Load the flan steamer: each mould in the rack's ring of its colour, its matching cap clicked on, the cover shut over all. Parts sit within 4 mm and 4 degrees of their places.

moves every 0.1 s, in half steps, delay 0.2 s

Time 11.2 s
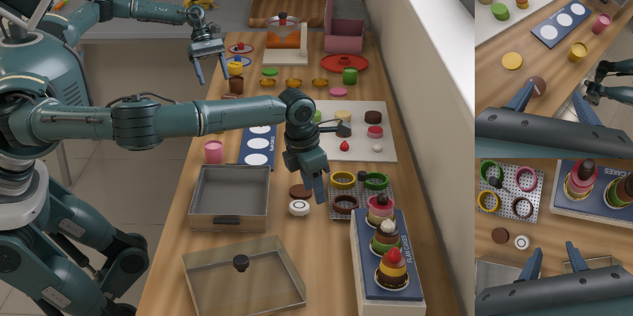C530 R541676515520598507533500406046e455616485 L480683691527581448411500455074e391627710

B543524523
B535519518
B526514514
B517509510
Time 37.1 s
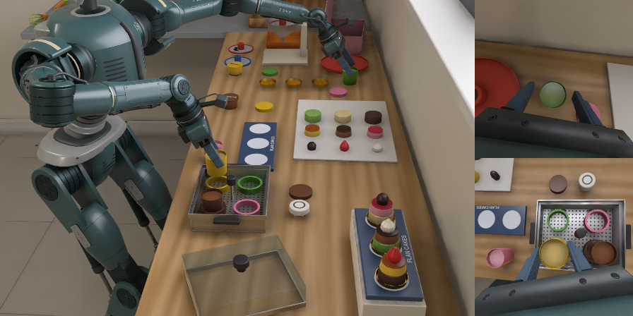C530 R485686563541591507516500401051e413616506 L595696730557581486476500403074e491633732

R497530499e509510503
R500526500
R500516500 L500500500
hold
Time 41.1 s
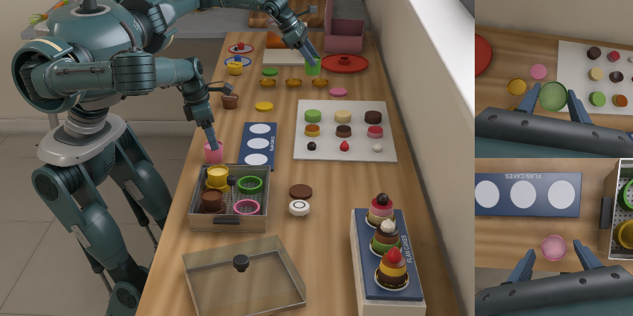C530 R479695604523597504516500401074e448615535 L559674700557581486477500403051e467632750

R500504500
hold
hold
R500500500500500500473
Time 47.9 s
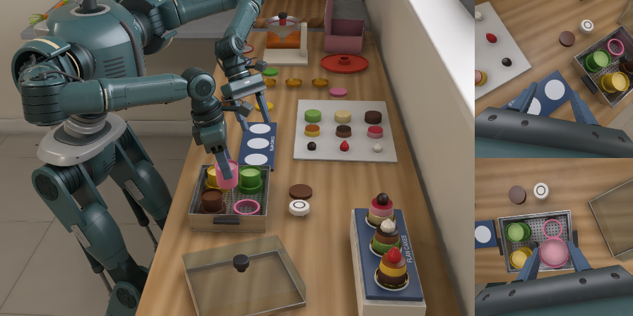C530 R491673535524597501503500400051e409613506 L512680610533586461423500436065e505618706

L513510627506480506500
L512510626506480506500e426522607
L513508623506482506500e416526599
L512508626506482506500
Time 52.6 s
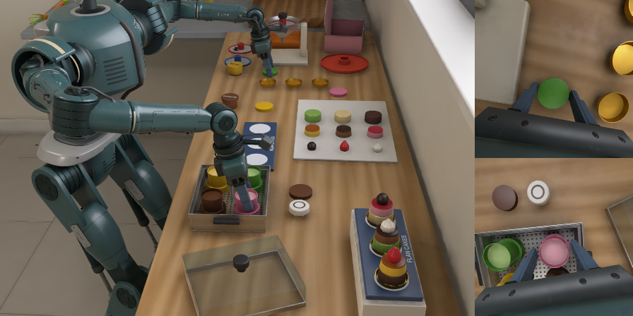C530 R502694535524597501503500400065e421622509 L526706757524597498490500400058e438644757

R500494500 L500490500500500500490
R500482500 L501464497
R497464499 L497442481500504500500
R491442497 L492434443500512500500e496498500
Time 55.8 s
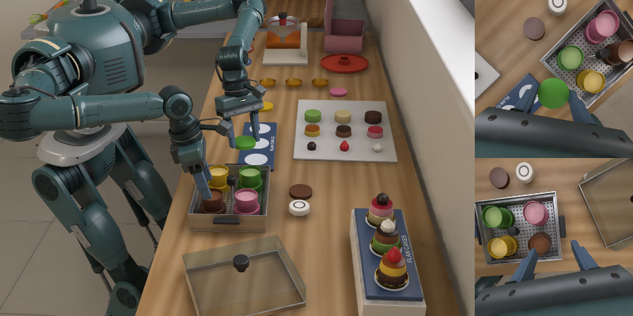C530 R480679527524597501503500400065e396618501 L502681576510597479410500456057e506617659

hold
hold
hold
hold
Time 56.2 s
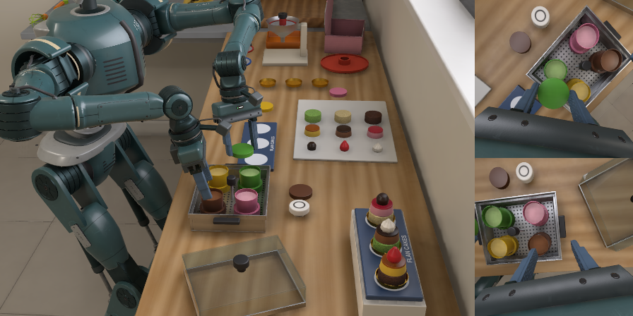C530 R480680527524597501503500400065e396618501 L501680570510597478409500459057e505617656

L507506488496500498500
L512514478491500497500
L514522467488500496500
L515524464487500494500
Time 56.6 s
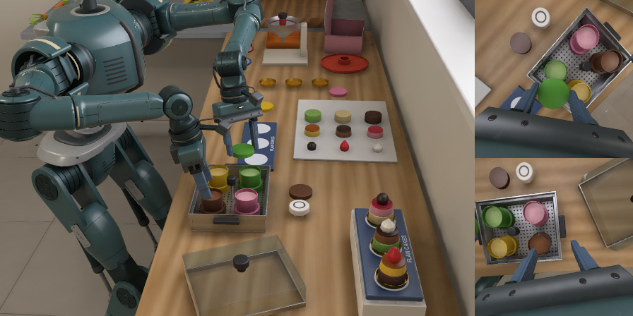C530 R480679527524597501503500400065e396618501 L502681568511596476409500458057e505618655

L510526472490500495500
L508522483493500497500
L505516490
L503508493
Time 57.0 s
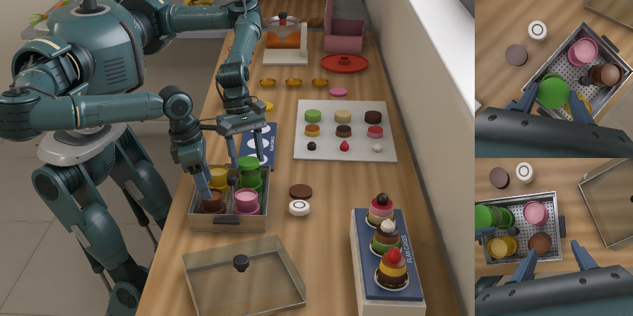C530 R480680527524597501503500400065e396618501 L505686562514594469409500458057e505622653

L501504494
L502502496503500501500
L503504498510500505500
L502506499517500508500
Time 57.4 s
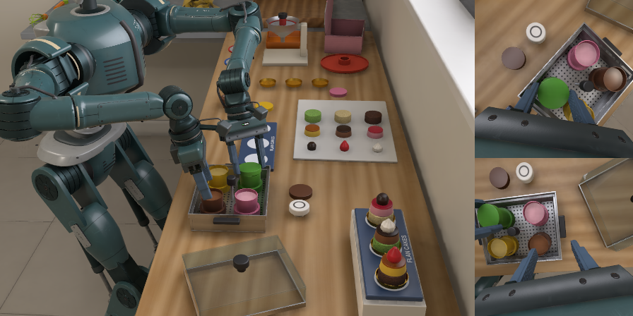C530 R480680527524597501503500400065e396618501 L505688560515594468409500458057e504623651

L497508499513500506500
L497514502508500502500
L499526506507500503500
L500536507507500503500
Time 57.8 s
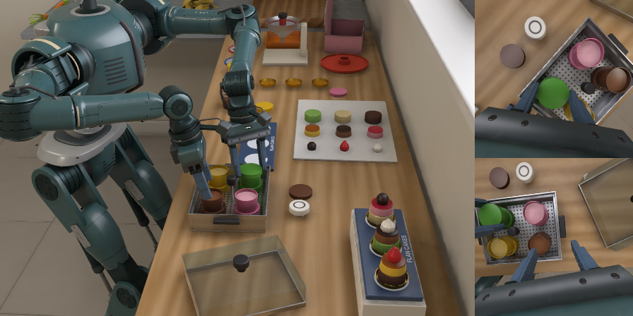C530 R480680527524597501503500400065e396618501 L506689560511597477409500458057e502624647

L500538507
L500532507
L500514504501502502500
L500500500500502500500
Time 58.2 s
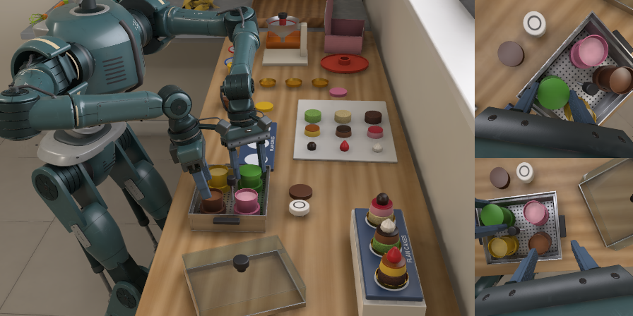C530 R479679527524597501503500400065e396618501 L505692560510597479409500458058e502626646

L500496500499500498500
hold
hold
hold
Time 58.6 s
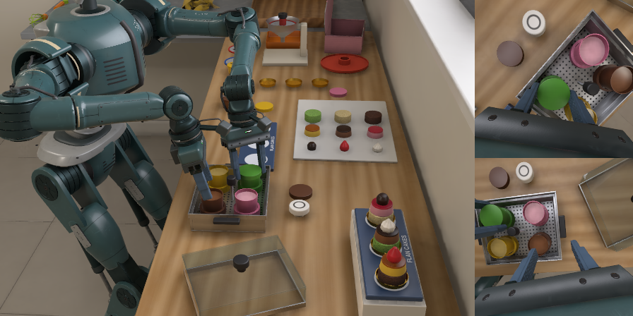C530 R480680527524597501503500400065e396618501 L505692561510597478409500459057e502626646

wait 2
L500506500
L500512500
L500510500
hold
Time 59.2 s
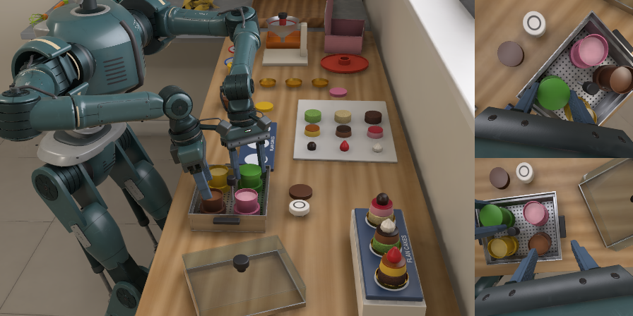C530 R480679527524597501503500400065e396618501 L505692560510597478409500459057e502625646

hold
L502500499500500500500
hold
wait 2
R500500500500500500513 L500502500500500500512
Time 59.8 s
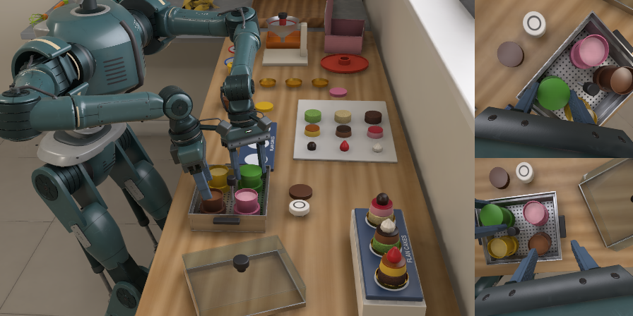C530 R480680527524597501503500400065e396618501 L506692560510597478409500458057e502626646

hold
hold
hold
L500498500
R509498506500504500500 L499482503
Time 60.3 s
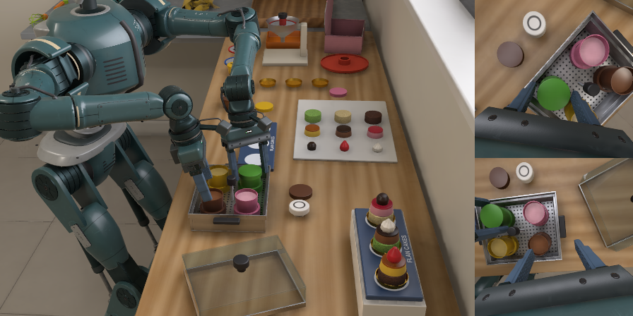C530 R480680527524597501503500400078e396618501 L506692560510597478409500458069e502626646

R523494514500508500500 L502460506
R541488526500512500500 L517448534499496498500
R557484537500518500500 L535446573496490498500
R570484545500524500500 L548462600493486497500
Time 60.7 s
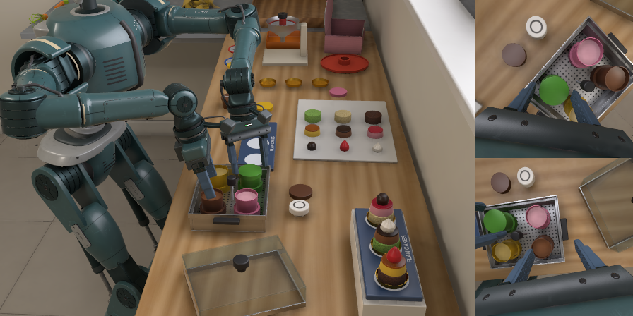C530 R484678529524597499498500400078e402617503 L507685563511597478409501457069e504622650

R576488548500526500500 L555488612492484498500
R576496548500526500500 L558504615493486497500
R576504548500526500500e583486551 L556508616494486494500
R576510548501526497500e581494555 L556510616492486495500
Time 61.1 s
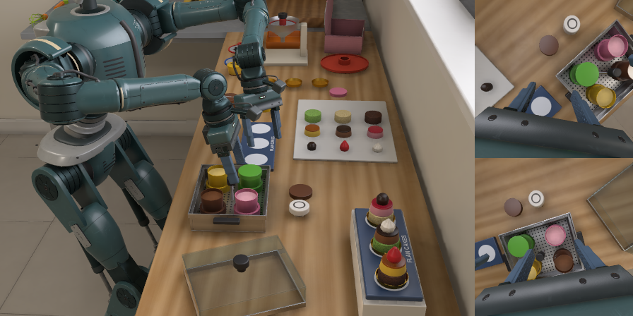C530 R501676540523597495479500402078e421614511 L518680587516595473415500448069e509619676

R575518547501524497500 L556512616493484497500
R574528545500524500500 L557512618495484496500e477508612
R571536544500526500500 L558510615494486494500e468510609
R566540543499526498500 L559508617494486494500e462518603
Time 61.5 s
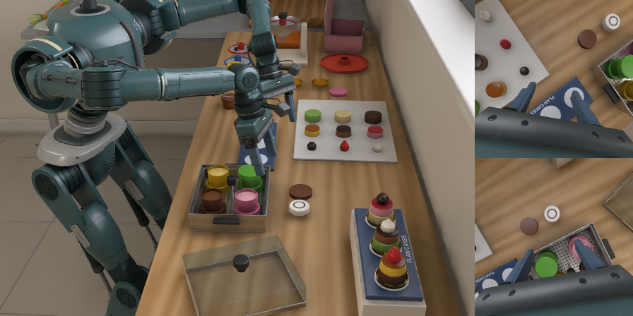C530 R515679549522597491463500407078e434613520 L529682610522593471421500439069e508620696

R560538538499522498500 L556510616494484494500e457518592
R550532530499518498500 L557510618494484494500e451516586
R536524522499514498500 L558510615494486494500e448520579
R519514511502508499500 L559508617496486493500e447520570
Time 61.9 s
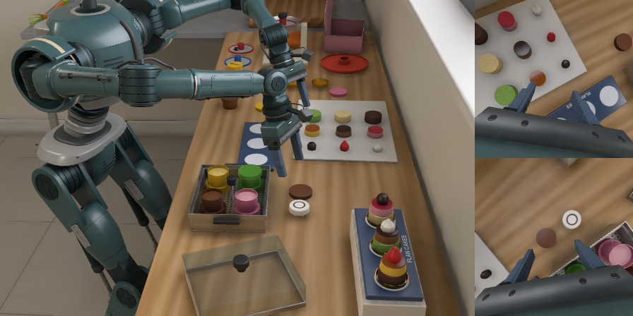C530 R531688558520597486445499417078e451621539 L543685639530590469429500430069e497624724

R508504505 L557510618496484493500e448516560
L556510616496484493500e452514550
L558508615495484492500e455512541
L559508617495486492500
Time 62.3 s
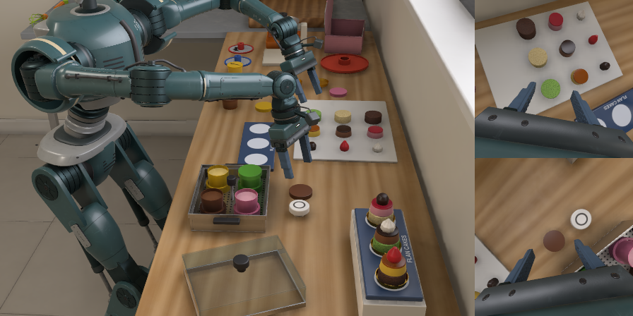C530 R533690560519597486442500419078e453623542 L554687662537587469436500423069e488627735

L559510617496486493500
L556510616496484493500
L558508615496484493500
L550508599496488493500
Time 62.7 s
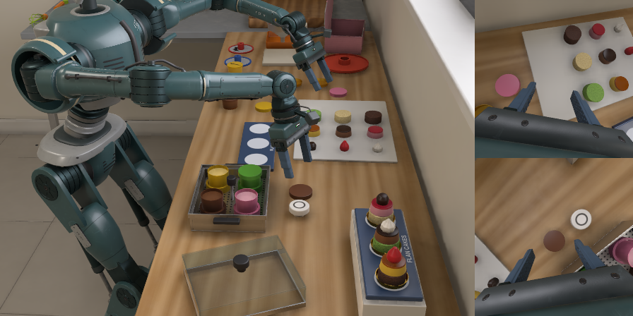C530 R533690560520597486442500419078e453623542 L567689688545584470445500416069e480630743

L536506574498490494500
L521502544500494496500
L508500516
hold
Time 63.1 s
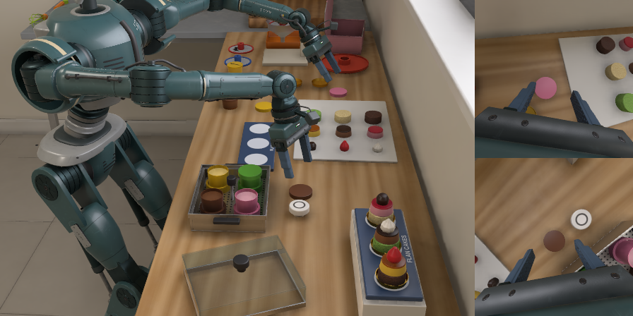C530 R533690560520597486442500418078e453623542 L576690708552581472453500412069e477631744

hold
hold
R502520499 L504516500500500500509
R504540500 L510534501
R508554497 L516550502
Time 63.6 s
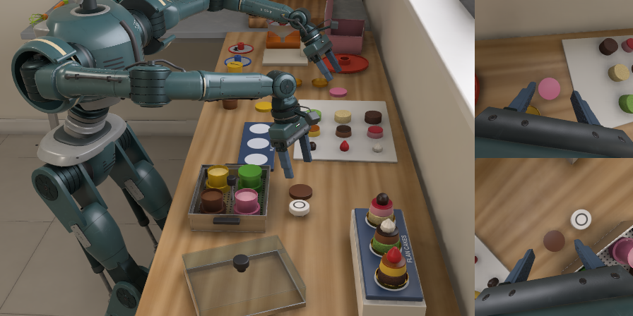C530 R533691560520597486442500419078e453624542 L577691709552581472453500412070e478632744

R508560497 L516556499
R505554497 L512550497e524504482
R503542498 L509538496
R503522498499500498500 L508518497
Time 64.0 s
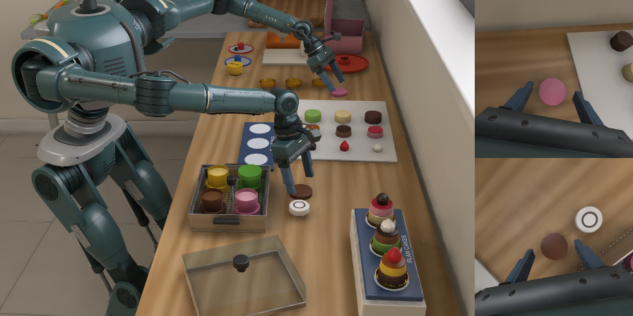C530 R535703559519597486442500419078e455631545 L580702708552581472453500412078e483633740

hold
hold
hold
R500498500500500500460 L499500498500500500460
R500500500500500500460 L498500501500500500460
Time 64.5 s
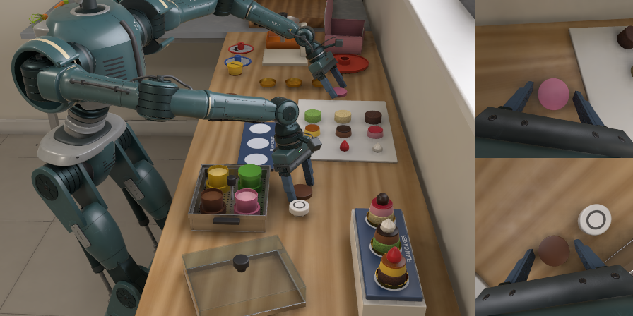C530 R535706559520597486442500419078e455633545 L581705708552581472453500412078e484634739

R500500500500500500460 L498500501500500500460
R500500500500500500460 L500500500500500500460
R500500500500500500460 L502500499500500500460
R500500500500500500490 L500500500500500500490
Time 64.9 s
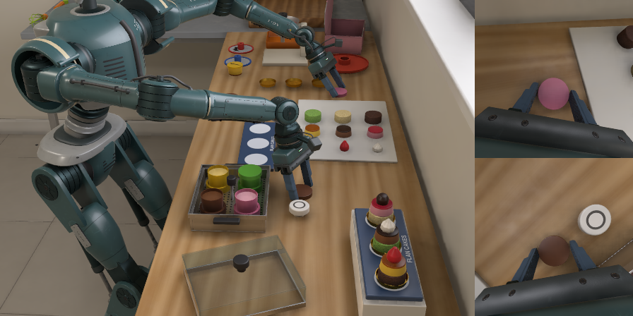C530 R535706559520597486442500419058e455633545 L581705708552581472453500412057e484634739

R500498500500500500490 L500494500500500500490
R500482500500500500490 L500470500500500500490
R500462500 L498442494500504500500
R496438498500498500500 L486416471500512500500
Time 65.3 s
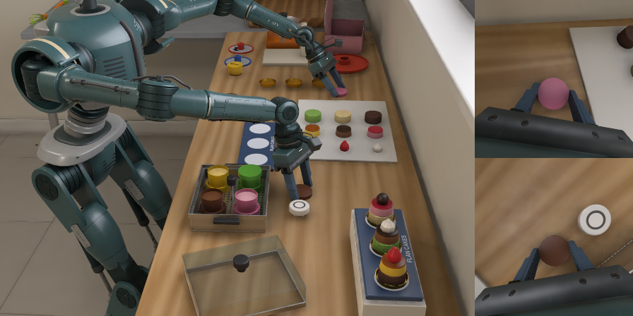C530 R535706559520597486442500419057e455632545 L581704708552581472453500412057e484633739

R491420497500494500500 L473408444500520500500
R476414492501492502500 L458428413500524500500
R460420486501492502500 L449460392501524502500
R440434477500492500500 L444482379500526500500
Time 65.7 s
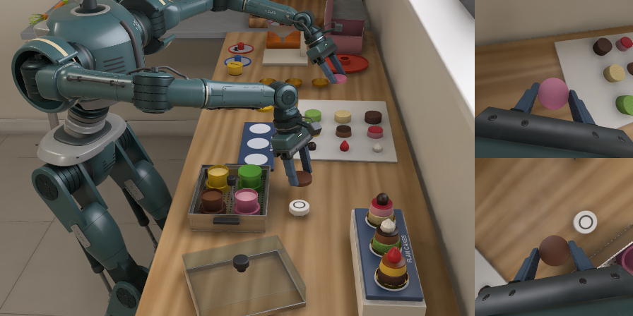C530 R534691558521597487445500417057e452622540 L577686699549581467444500417057e480630742

R422454472500492500500 L441492376498526501500
R413472468501492502500 L442496378498524501500
R410486468499492503500 L442498378500524500500
R409494466499492503500 L442498380500524500500e532484468
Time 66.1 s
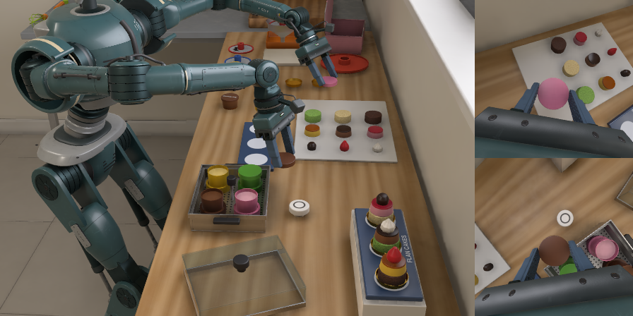C530 R519678553522597488450500413057e439613525 L565682673542581458429500429057e483630740

R409494466501492502500 L442498380498524501500e539480461
R407496467501492502500e417490449 L442496380498524501500e545484455
R406496465499492503500e413492454 L440498381500526500500
R409496466498492501500e411500458 L442496380500526500500
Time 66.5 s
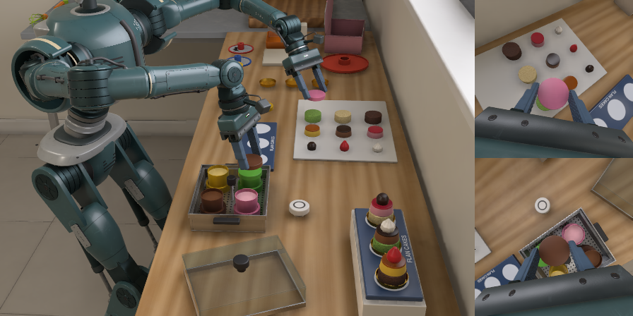C530 R502676547522597489455500411057e426611515 L554682649535581452419500442057e489627734

R409496466501492502500e408510461 L441496379498524501500
R412496466501492502500e408512469 L442496380498524501500
R418496469501492502500 L442496380500524500500
R435498477500494500500 L443496382500524500500
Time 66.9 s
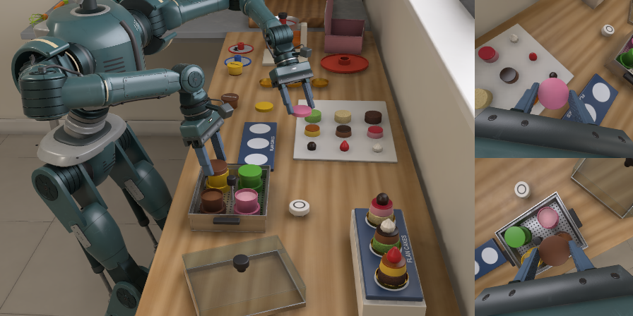C530 R481675540523597490460500408057e407611505 L541681623525581447409500458057e499625720

R456498483498496501500 L440498381500524500500
R477498491 L440498381497524499500e525496398
R493500497 L443496382497524499500e518496391
L443496382500524500500e510502394
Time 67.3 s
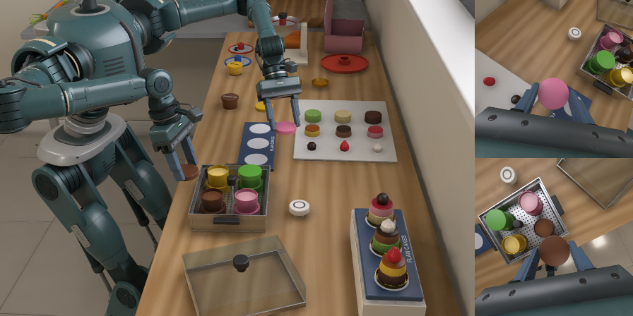C530 R467674535523597491465500406057e390614501 L528680596514581443403500476057e508624700

L441496383500524500500e502506392
L441496383499524498500e493512390
L445496385499524498500e484512391
L455498408498518501500
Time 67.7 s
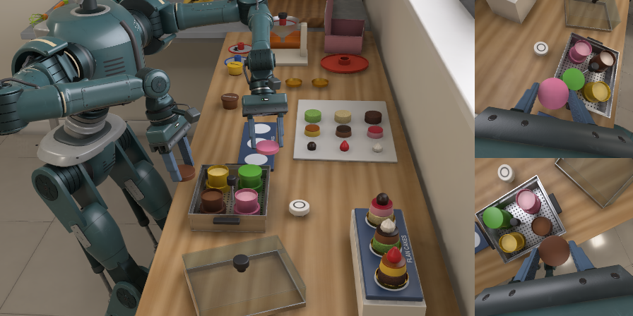C530 R466674535523597491465500406057e390614501 L513680567502581441400500496057e509624670

L467496433498512501500
L484498468499508498500
L496500491
hold
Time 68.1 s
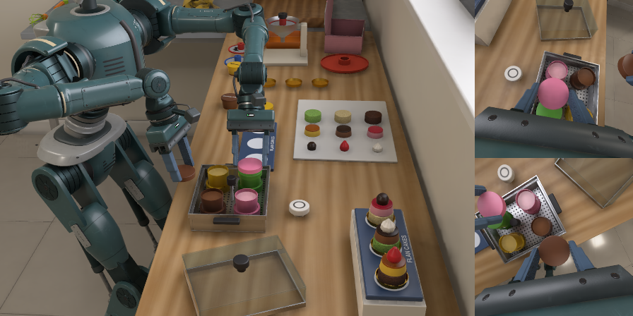C530 R466674534523597491465500406057e390614501 L505679549495581441400500508057e506626656

hold
L499508484496500500500
L495516467489500502500
L495522456487500501500
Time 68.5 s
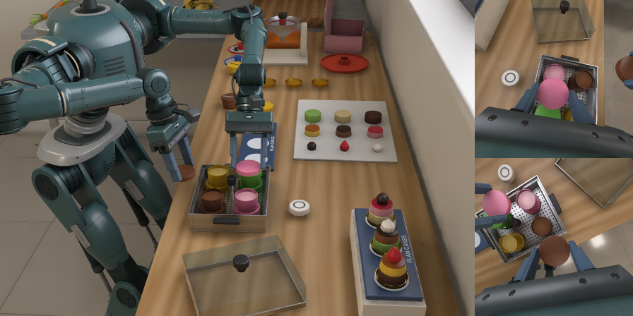C530 R466674535523597491465500406057e390614501 L504679548495581441400501510057e506627655

L495524451487500501500
L496526460488500500500
L497524473491500501500
L497518485
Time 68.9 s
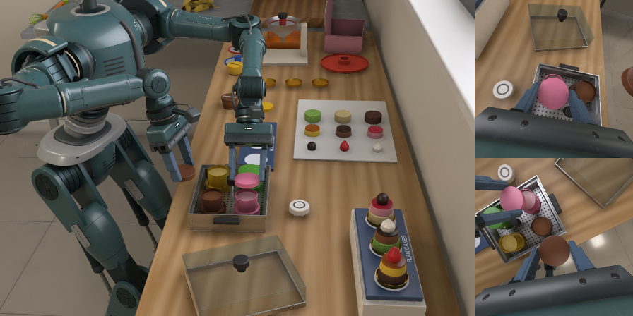C530 R466674535523597491465500406057e390614501 L503684539493575435401500510057e504633649

L499510491
L501504494502500499500
L501502494506500498500
L500502496513500499500
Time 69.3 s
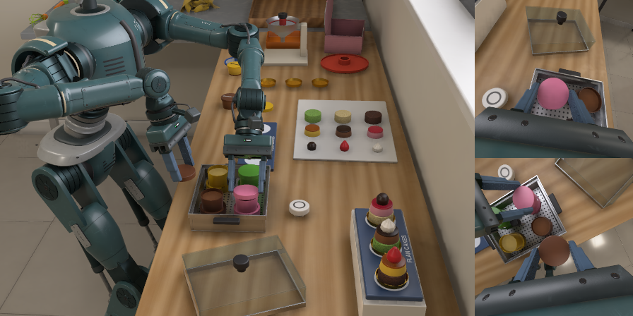C530 R466674535523597491465500406057e390614501 L503688535493573432401500510057e502637646

L499504498518500498500
L499508503515500497500
L500516504509500499500
L502532506508500502500
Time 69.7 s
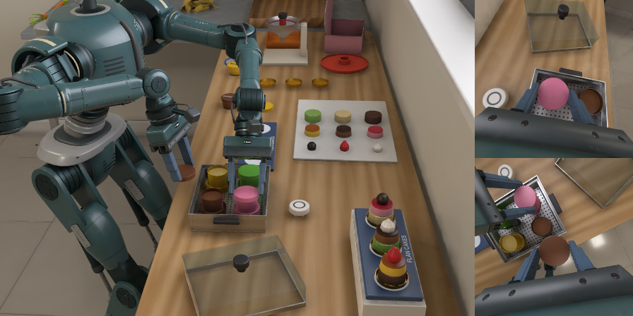C530 R466674534523597491465500406057e390614501 L503688534494579439401500510057e499635641

L501546509511500502500
L502548511
L502544511510500501500
L500526504504500500500
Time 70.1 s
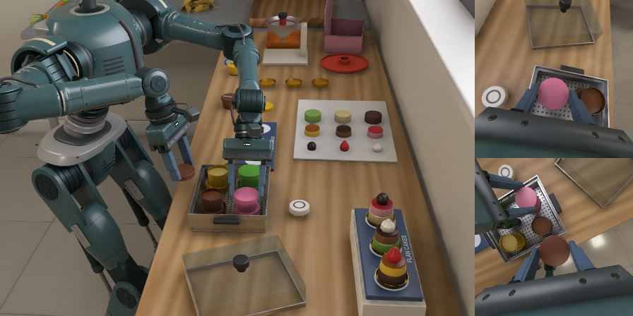C530 R466673535523597491465500406057e390614501 L503690534494581441401500510057e499635640

L500502500500498500500
L500498500
L500498500498500501500
hold
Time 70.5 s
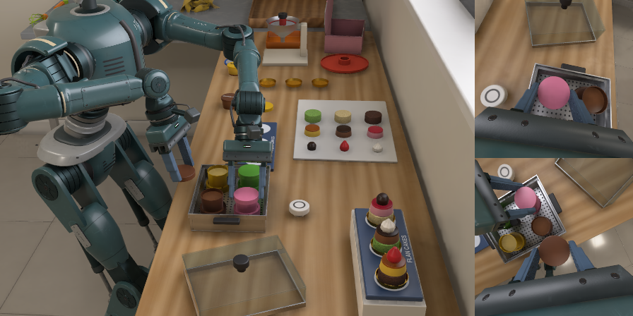C530 R466674535523597491465500406057e390614501 L503691535494581442400500510057e499636640

hold
L500498500500500500512
hold
hold
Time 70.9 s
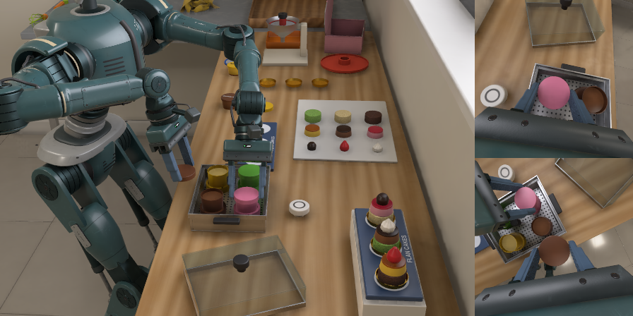C530 R466674535523597491465500406057e390614501 L503691535494581442401500510057e499636641

hold
R500502500 L500496500
R506508506 L501472502
R511516514 L502448511500498500500
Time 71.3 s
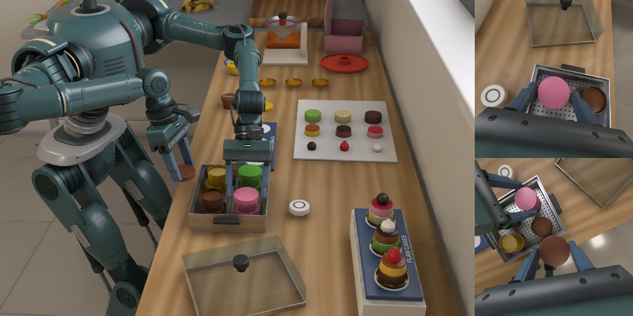C530 R466674535523597491465500406057e390614501 L503691535494581442401500510069e499635641

R517524520 L507442548504488500500
R522528524 L511450591509478499500
R520526523 L515472619510472501500
R514520517502500499500 L515498631510470501500e528448606
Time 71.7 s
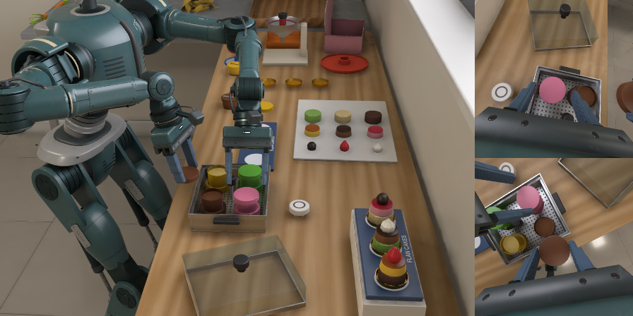C530 R469678538523597491465500406057e396614502 L504680542498582443400500504069e504625650

R507510507 L514510632510470501500e518456602
L511514631511470502500e511468602
L513516634512470504500e505478604
L514516636512470504500e498484604
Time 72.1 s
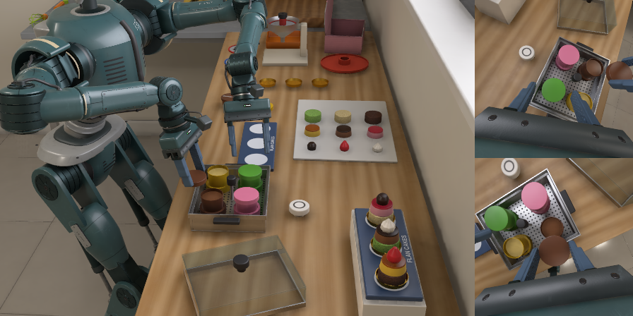C530 R472681540523597492465500406057e399615502 L506678566509585448401500484069e508617667

L514514632511470502500e491490601
R500500500 L512514633511470502500e485498602
L512514633510470505500e477500605
L512514633509470506500
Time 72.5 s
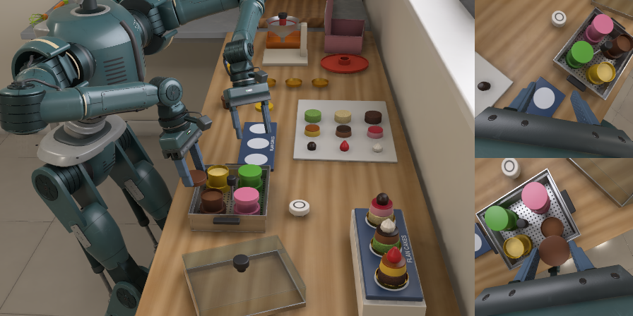C530 R472681541523597492465501406057e399615502 L509682599519589459409500460069e507613696

L512514633509470506500
L513514634510470505500
L511516636512470507500
L511514631509472506500e429532600
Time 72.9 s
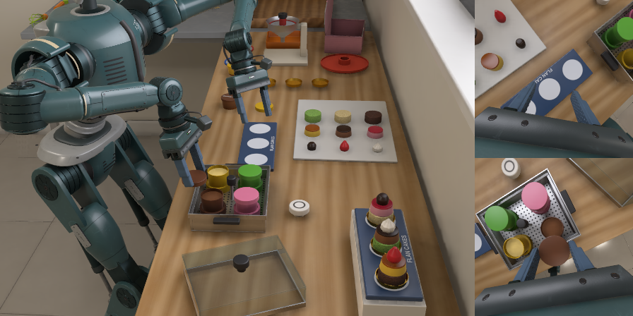C530 R472681541523597492465501406057e399615502 L512684627523592469420499440069e498617720

L510514634507470507500e415538600
L510514634507470507500
L511514631508470509500
L509512625508472509500
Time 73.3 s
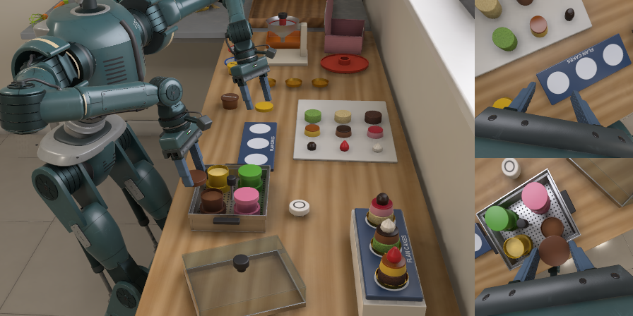C530 R472681541523597492465501406057e399615502 L514687657524595479435499424069e480626742

L507510603506478506500
L505508578505484504500
L504506543504490502500
hold
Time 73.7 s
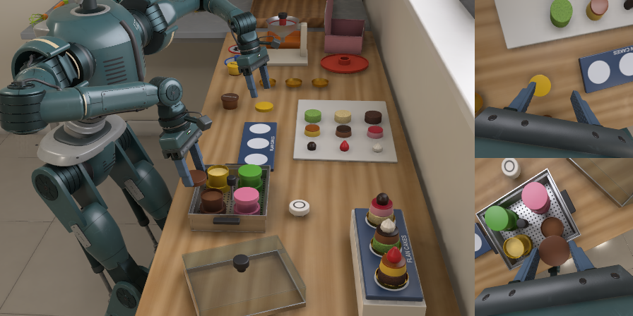C530 R472681541523597492465500406057e399615502 L515689679522596486449499414069e465634751

hold
hold
R511506495498500497500 L504518500500500500509
R524514489497500492500 L507538500
